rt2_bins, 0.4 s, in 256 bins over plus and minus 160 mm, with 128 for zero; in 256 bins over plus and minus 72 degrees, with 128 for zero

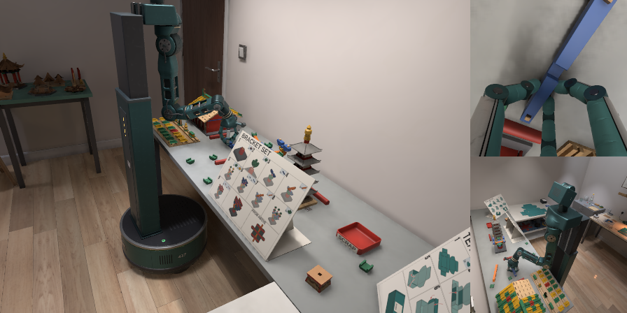R 330 -176 25, 0 0 -100, -100 3 0, 20, tips 0 -22 152, 14 8 151, -15 9 151. Base. Camera -503 -1500 729, 50 74 -45, 84 -53 5

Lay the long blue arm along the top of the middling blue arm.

0 128 128 132 128 128 128 245 128 128 128 129 127 128 128 127 128 128 128 128
